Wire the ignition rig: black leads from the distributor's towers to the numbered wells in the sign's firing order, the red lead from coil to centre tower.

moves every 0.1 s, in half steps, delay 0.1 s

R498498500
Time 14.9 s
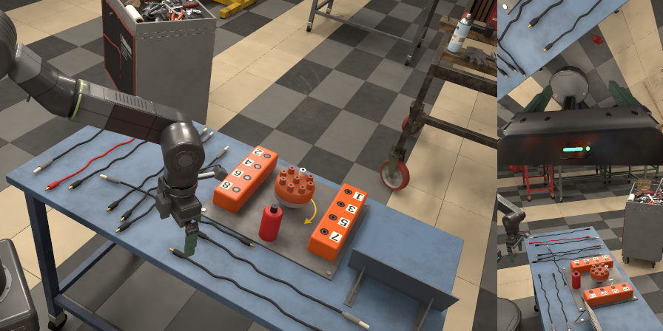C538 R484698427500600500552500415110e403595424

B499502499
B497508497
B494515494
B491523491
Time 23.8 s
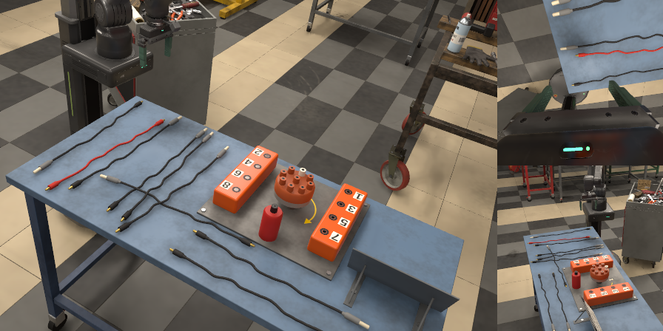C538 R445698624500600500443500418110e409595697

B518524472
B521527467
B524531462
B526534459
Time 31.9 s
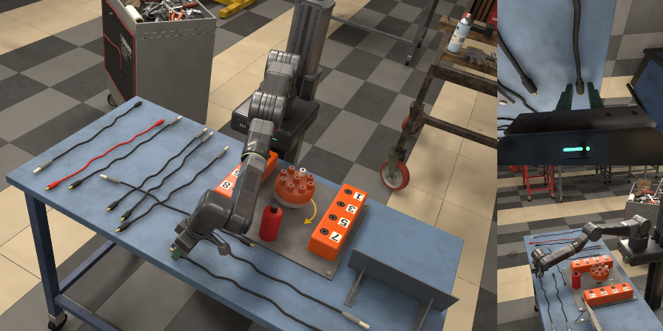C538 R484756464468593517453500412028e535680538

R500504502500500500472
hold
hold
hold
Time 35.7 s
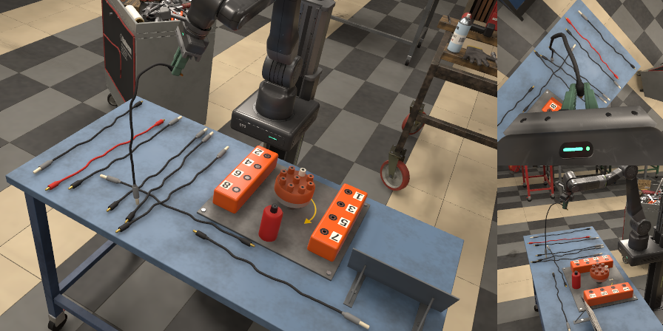C538 R470659542465593507478485596014e542596611

R584500528474544519500
R596514508474532519500
R602526491476516519500
R602534479480502517500
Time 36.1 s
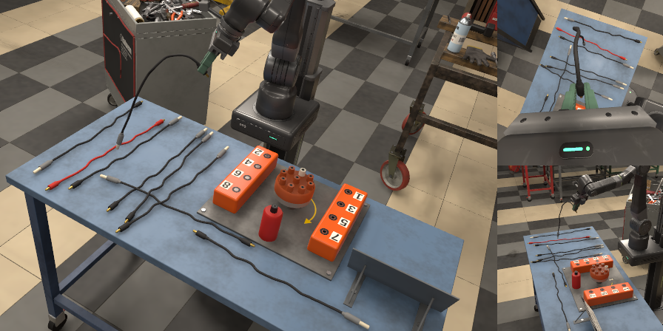C538 R489661547453588500507504600014e552591627

R603540473482492516500
R603542469484486516500
R601544469486480518500
R599548468488476520500
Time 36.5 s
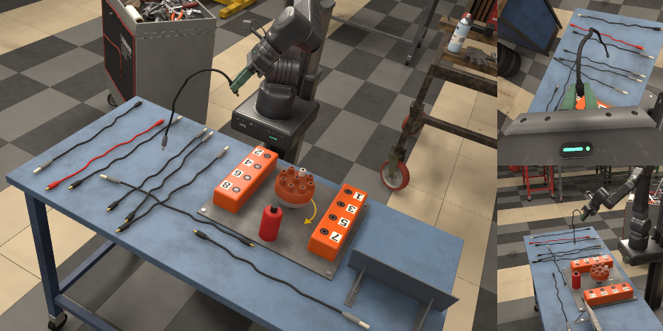C538 R512670541442580486499517599014e556590634

R596550464491470523500
R594552458496466529500
R589554457498464531500
R587558455498464532500
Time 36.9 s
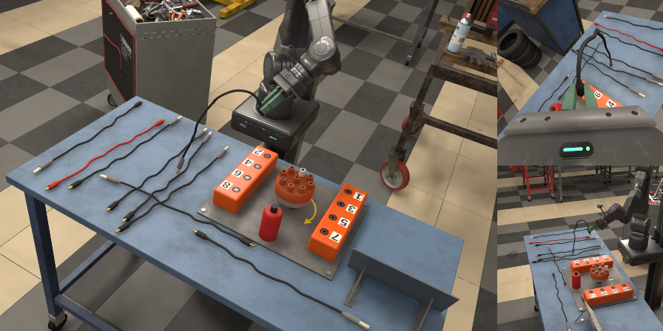C538 R533681533433567467473520594014e560591629

R583562453498464534500
R579566452500464536500
R571574453500464534500
R563582454497466529500
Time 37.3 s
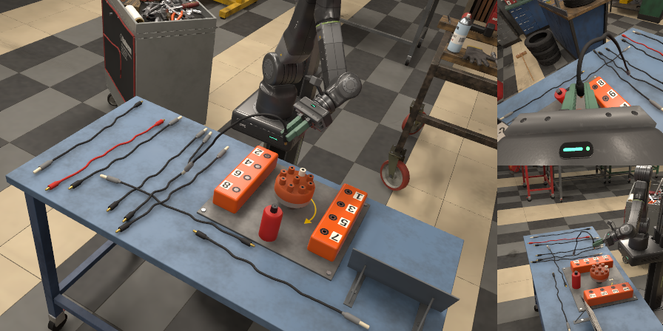C538 R551694523430548448445510583014e570596611

R543586460498472520500
R522584467500480514500
R503570475501488508500
R492552483500494502500
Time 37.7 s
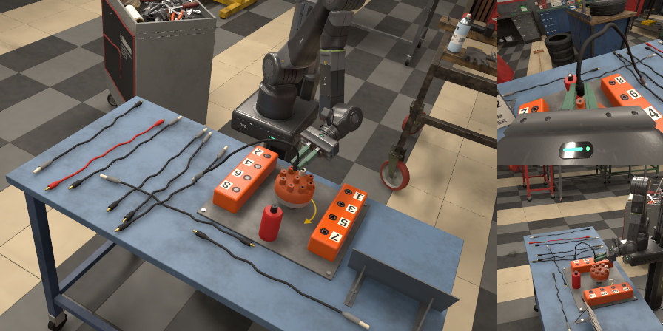C538 R560713515435538435430502571014e580607589

R491526493
hold
hold
hold
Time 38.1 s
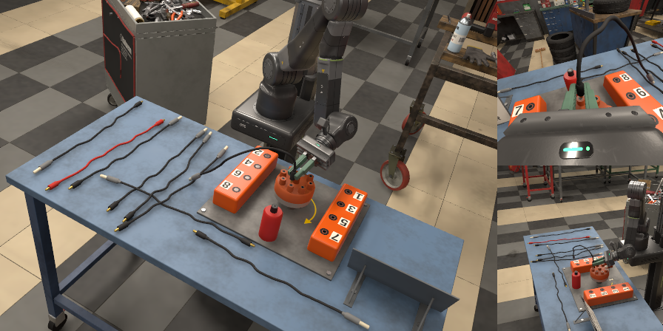C538 R559718514436538434429502570014e580612582

hold
hold
hold
R498500500
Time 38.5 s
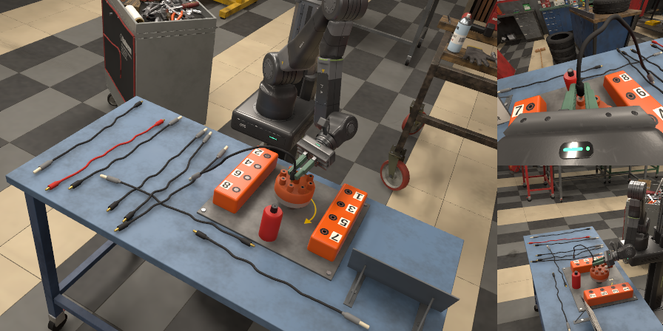C538 R559718514436538434429502570014e581612582

R500508498500500502500
R500514496502500504500
R500516498
R498512500
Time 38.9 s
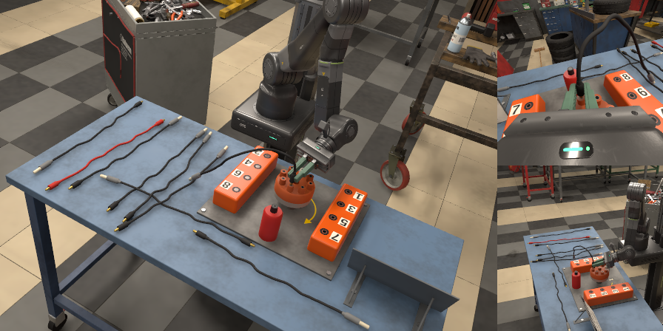C538 R559720513435538434429500570014e581613580

R498512502
R498514502
R498512502
hold
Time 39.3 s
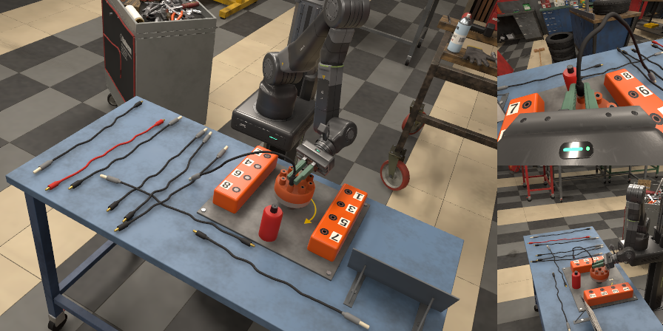C538 R559722513435537434429500570014e582615578

hold
R498510502
R498514502
R498514502
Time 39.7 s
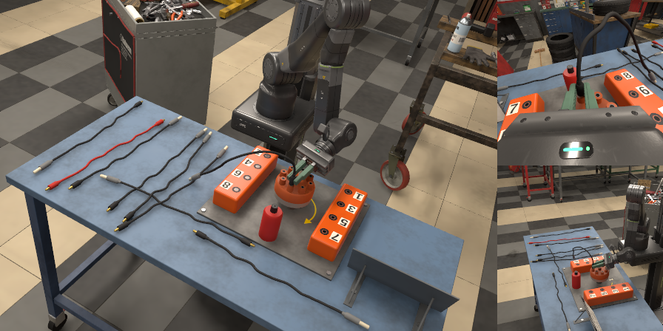C538 R559722513435536434429500570014e582616577

hold
hold
R498508502
R498504502
